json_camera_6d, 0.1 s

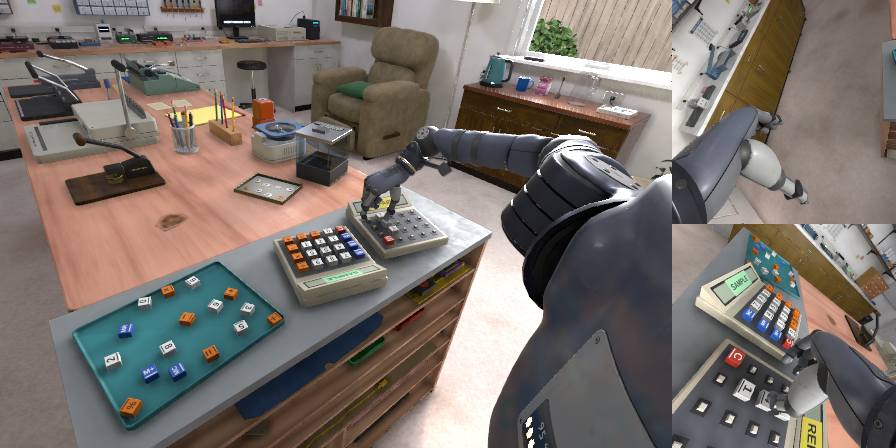R 100 -18 902, -17 84 51, -90 7 -42, 31, tips 15 15 123, 15 78 125, 6 44 74, -10 40 66, -21 39 59. L -270 203 100, -6 83 55, 98 15 -13, 96, tips 15 12 123, 21 -106 124, 4 -106 125, -13 -107 122, -28 -104 102. Base. Camera 534, 6 -83 -55
{"right": {"position": [0.100, -0.018, 0.902], "rotation": [0.390, 0.531, -0.752, -0.905, 0.069, -0.421], "gripper": 0.031, "thumb": [0.015, 0.015, 0.123], "index": [0.015, 0.078, 0.125], "middle": [0.006, 0.044, 0.074], "ring": [-0.010, 0.040, 0.066], "little": [-0.021, 0.039, 0.059]}, "left": {"position": [-0.270, 0.203, 0.100], "rotation": [0.190, -0.531, 0.826, 0.980, 0.153, -0.127], "gripper": 0.096, "thumb": [0.015, 0.012, 0.123], "index": [0.021, -0.106, 0.124], "middle": [0.004, -0.106, 0.125], "ring": [-0.013, -0.107, 0.122], "little": [-0.028, -0.104, 0.102]}, "base": [0.000, 0.000, 0.000]}

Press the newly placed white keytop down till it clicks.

{"right": {"position": [0.101, -0.001, 0.914], "rotation": [0.392, 0.527, -0.754, -0.904, 0.069, -0.422], "gripper": 0.030, "thumb": [0.015, 0.015, 0.124], "index": [0.015, 0.078, 0.125], "middle": [0.006, 0.044, 0.074], "ring": [-0.010, 0.040, 0.066], "little": [-0.021, 0.039, 0.059]}, "left": {"position": [-0.271, 0.202, 0.102], "rotation": [0.189, -0.529, 0.827, 0.980, 0.151, -0.127], "gripper": 0.096, "thumb": [0.015, 0.012, 0.123], "index": [0.021, -0.106, 0.124], "middle": [0.004, -0.106, 0.125], "ring": [-0.013, -0.107, 0.122], "little": [-0.028, -0.104, 0.102]}, "base": [0.000, 0.000, 0.000]}
